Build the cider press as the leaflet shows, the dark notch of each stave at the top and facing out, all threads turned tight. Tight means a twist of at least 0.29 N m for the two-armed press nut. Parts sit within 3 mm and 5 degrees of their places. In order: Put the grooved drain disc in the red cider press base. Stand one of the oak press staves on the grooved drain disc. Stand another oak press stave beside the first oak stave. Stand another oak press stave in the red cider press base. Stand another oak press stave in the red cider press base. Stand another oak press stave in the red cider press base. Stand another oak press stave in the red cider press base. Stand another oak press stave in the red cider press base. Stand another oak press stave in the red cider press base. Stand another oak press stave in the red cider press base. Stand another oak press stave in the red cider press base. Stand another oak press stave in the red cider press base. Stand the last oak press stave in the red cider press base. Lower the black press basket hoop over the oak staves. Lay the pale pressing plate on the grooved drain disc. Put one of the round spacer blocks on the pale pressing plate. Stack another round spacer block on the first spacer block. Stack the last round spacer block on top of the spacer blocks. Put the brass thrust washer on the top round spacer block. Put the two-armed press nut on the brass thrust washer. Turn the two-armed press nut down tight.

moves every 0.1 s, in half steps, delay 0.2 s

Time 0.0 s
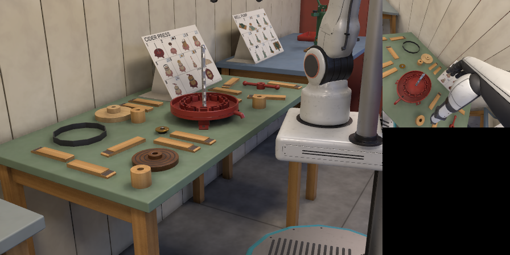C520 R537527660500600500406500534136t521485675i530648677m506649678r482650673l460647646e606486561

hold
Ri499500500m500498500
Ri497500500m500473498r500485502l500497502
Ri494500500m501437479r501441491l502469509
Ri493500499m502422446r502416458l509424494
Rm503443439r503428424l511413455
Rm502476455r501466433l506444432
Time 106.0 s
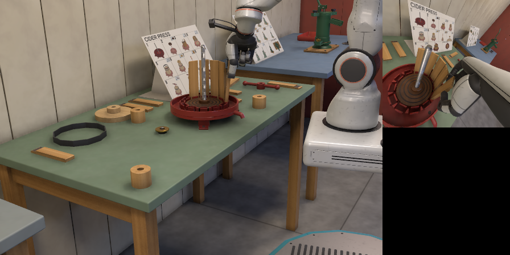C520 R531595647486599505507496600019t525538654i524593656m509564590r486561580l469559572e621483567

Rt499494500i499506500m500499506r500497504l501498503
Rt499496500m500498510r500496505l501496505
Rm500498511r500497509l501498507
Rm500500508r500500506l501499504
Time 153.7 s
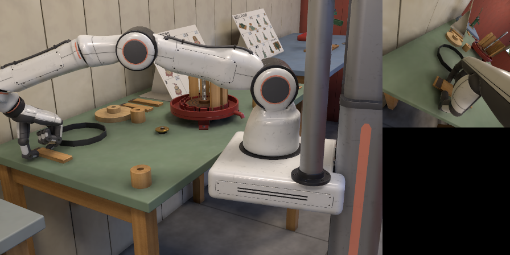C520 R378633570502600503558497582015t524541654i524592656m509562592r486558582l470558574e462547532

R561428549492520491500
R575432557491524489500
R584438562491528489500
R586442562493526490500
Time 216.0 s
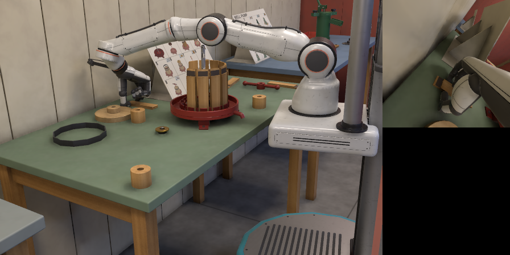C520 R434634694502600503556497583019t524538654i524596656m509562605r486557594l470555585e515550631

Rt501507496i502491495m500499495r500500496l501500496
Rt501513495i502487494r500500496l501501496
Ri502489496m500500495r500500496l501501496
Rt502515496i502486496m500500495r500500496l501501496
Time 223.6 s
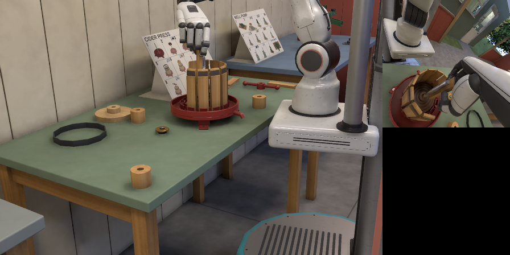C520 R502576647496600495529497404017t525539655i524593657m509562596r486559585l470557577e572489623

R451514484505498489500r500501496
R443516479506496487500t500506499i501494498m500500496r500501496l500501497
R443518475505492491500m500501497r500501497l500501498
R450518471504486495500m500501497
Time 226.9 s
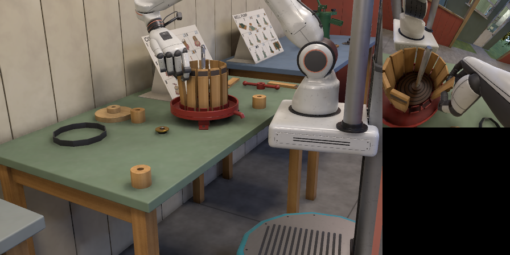C520 R485595637512599505543499410019t524538655i524593657m509564589r486560580l469559573e549501626

Rt499494500i499507500m500499506r500499502l501498503
Rt499495500m500499508r500495505l501497505
Rt499497500m500499508r500497509l501497508
Rm500500508r500500506
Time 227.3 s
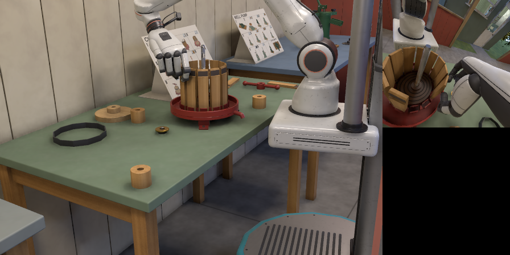C520 R484595637512599505543499410024t524535655i524597657m509564590r486560581l469559573e548501626

Rm500499507r500500505l501499505
Rm500499506r500500503
Rm500499504r500500503l500500503
Rm500500502r500500503l500500502
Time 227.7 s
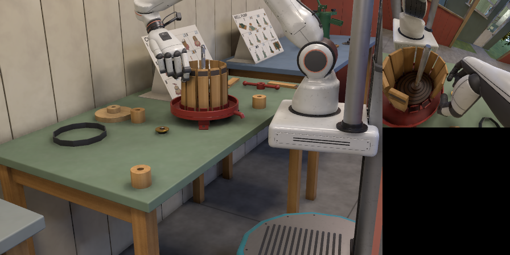C520 R484595637512599505543499410029t523532655i523601657m509563600r486558589l470556581e548501626

Rr500500503
hold
R500498500
R495496496
R488494492
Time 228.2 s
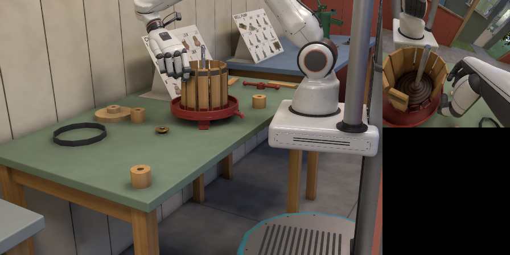C520 R484595637512599505543499410028t523532655i523601657m509562605r486557593l470555584e548501626

R482488491
R482482491
R484472491
R485460494
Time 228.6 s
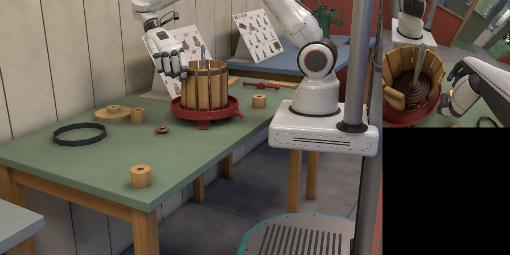C520 R481594636512599505543499410028t523532655i523601657m509562605r486557594l470555584e547502625

R488448499500502500500
R495442509498508499500
R512450539497522495500
R532464570496534493500
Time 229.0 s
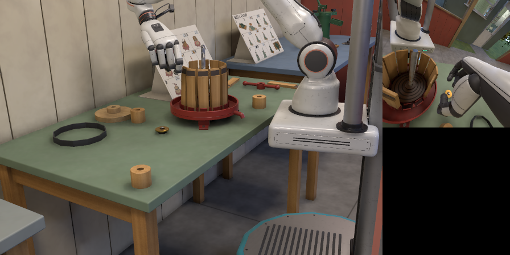C520 R478586634512599505543499410028t523532655i523601657m509562605r486557594l470555584e546503625

R550480594494542492500
R561490605495546490500
R568498609495546490500
R569502601495540494500
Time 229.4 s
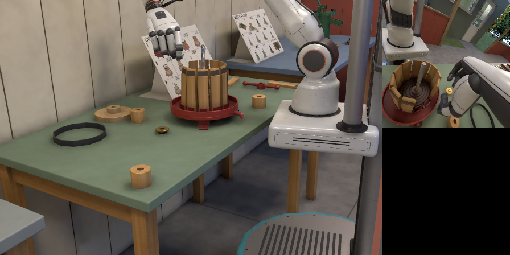C520 R483578647516599498522495403028t523532655i523601657m509562605r486557594l470555584e550501631

R574506598497534495500
R579510594499530496500
R581516588499526498500
R584520583499522498500
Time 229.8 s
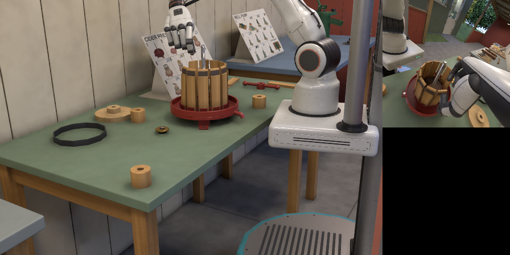C520 R499578669519597488490490401028t523532655i523601657m509562605r486557594l470555584e559501641

R590526578499516498500
R593528575501512498500
R594532571502512499500
R595534567502512499500
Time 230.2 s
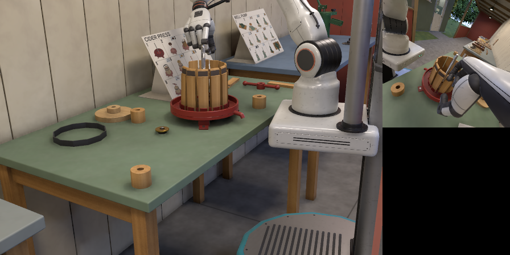C520 R517583687518597482472487405028t523532655i523601657m509562605r486557594l470555584e567501650

R598536566502510501500
R598536564502508501500
R599538562501510502500
R598538557503510503500
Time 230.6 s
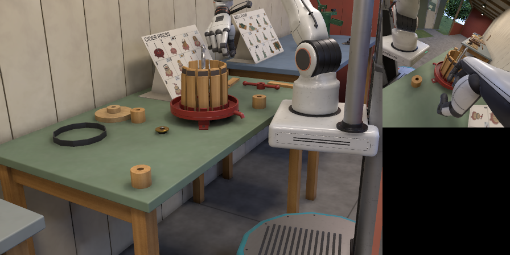C520 R538590702516597480463487408028t523532655i523601657m509562605r486557594l470555584e575503657

R598538556506510502500
R598538556508510502500
R599540554509510505500
R601542554509510505500
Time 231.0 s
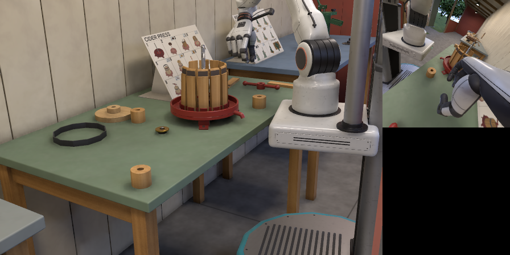C520 R560599715511597479455486412028t523532655i523601657m509562605r486557594l470555584e584508665

R600542552511510505500
R600544550513510506500
R600546550515510506500
R598550549515512506500
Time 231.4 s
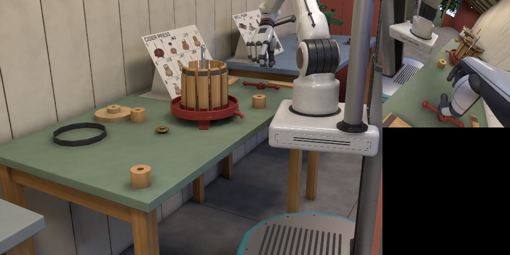C520 R581608727505598483448488415028t523532655i523601657m509562605r486557594l470555584e595513672

R587556544515512504500
R573560536516510503500
R548556522512506501500
R522544511508502500500
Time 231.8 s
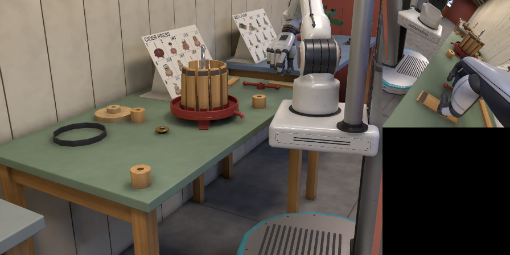C520 R600618736499599490441491419028t523532655i523601657m509562605r486557594l470555584e606521678

R505524506
hold
R498498499
hold
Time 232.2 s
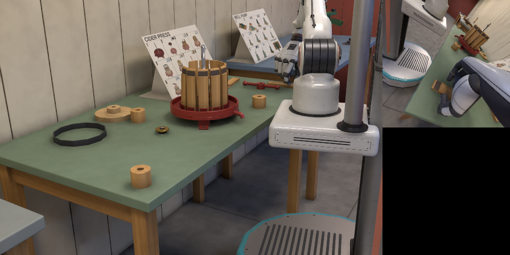C520 R609629741497600496438495422028t523532655i523601657m509562605r486557594l470555584e611525680

hold
hold
R497498497
hold
hold
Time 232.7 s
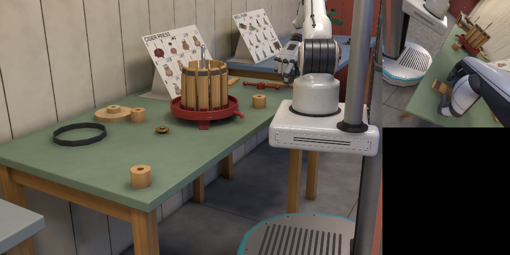C520 R609629741498600497438496421028t523532655i523601657m509562605r486557594l470555584e610525680

hold
R498504499
R499512504500502500500
R498518506
R499516504
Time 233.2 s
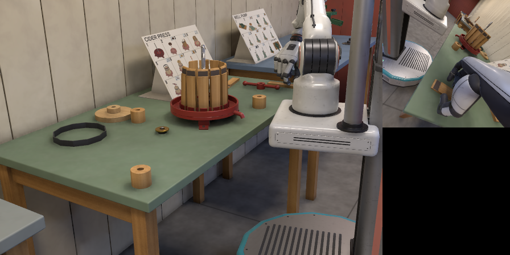C520 R609630741498600497438496421028t523532655i523601657m509562605r486557594l470555584e610525680

R498512499
R499508498
R501504498
R501504498
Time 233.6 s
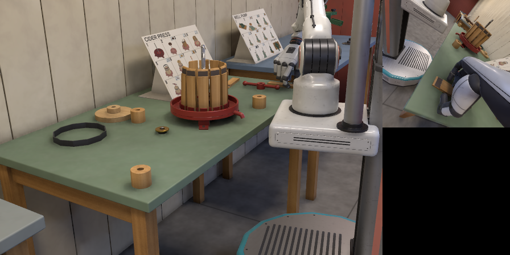C520 R609633742498600497438496422028t523532655i523601657m509562605r486557594l470555584e611527682

hold
R499504498
Rt501507501i500495500
R499504498500500500500t501513501i501489500
Ri501488500
Rt501509500i502488500
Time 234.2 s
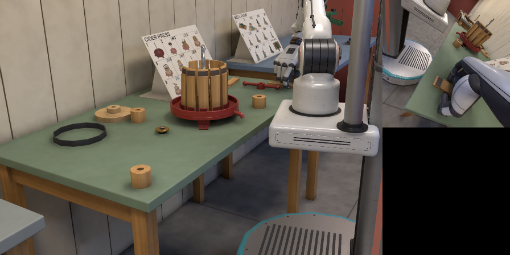C520 R609634742498600497438497422028t523533654i523601656m509562605r486557594l470555584e611527682

Rt500497499i500498499r500500499
Rt501504497i502492496m500500496r500500496l501501497
Rt501510494i502488493m500499495l501501496
R501502498t501513495i502487494r500500496
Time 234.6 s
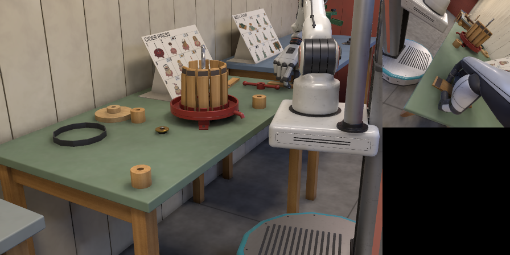C520 R608634742498600498438497422016t524540655i524593658m509562605r486557594l470555584e610527681

Rt502515495i502485494m500500495r500500496l501501496
Rt502515496m500500495r500500496
Rr500500496l501501497
Rm500500496r499501496l500501497
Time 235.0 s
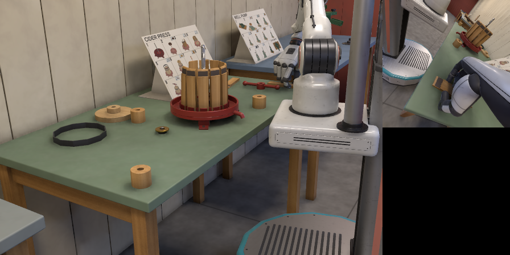C520 R609634742498600498438497422015t524540653i525592655m509561600r486557589l470556580e610527682

Rm500500496r499501496l500501497
R497490495
R493472494498498499500m500501496r500501497l500501497
R480448484496496499500
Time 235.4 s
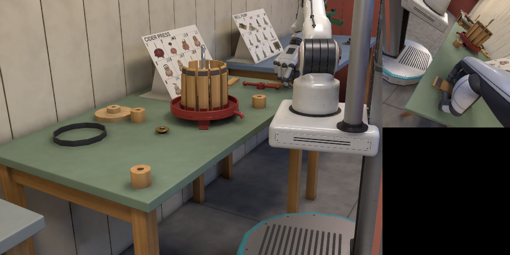C520 R609634742498600498438497422015t524540654i524592656m509561594r486558584l470558576e610527681

R457430469493492496500
R435426452490488493500m500502498r500502498l500501499
R421428442488486492500
R418434437487486494500
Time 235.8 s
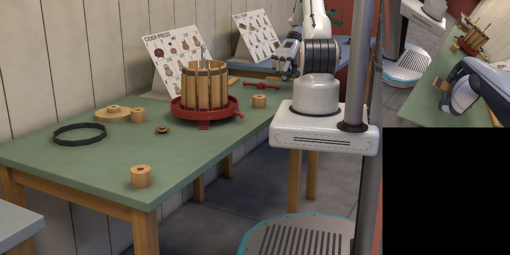C520 R604624739500600495440496420015t524540654i524592656m509562590r486558581l469559573e607521678

R415436434489488495500r499502499
R414440431492488493500
R414442431492488493500
R416444432493488496500
